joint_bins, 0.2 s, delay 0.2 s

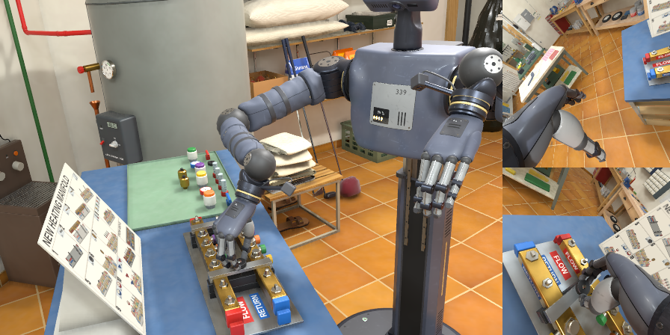R joints 72 28 -81 91 41 -73 67, 625 -87 84, -1 1 -100, 100 -1 -1, 21, tips 9 28 123, 25 63 125, 6 65 125, -10 40 64, -21 40 57. L joints 82 68 -56 119 72 -90 46, 500 299 307, 0 0 -100, -100 0 0, 96, tips 15 12 123, 21 -106 124, 4 -106 125, -13 -107 122, -28 -104 102. Torso joints 737. Base. Camera 1231 609 682, -64 -67 -38, -70 71 -8

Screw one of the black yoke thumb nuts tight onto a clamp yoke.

128 127 128 126 129 125 129 12 130 129 128 128 128 128 128 126 127 128 128 127 128 128 127 128 128 128 128 128 128 128 255 128 128 128 128 128 128 128 128 128 128 128 128 128 128 128 128 128 128 128
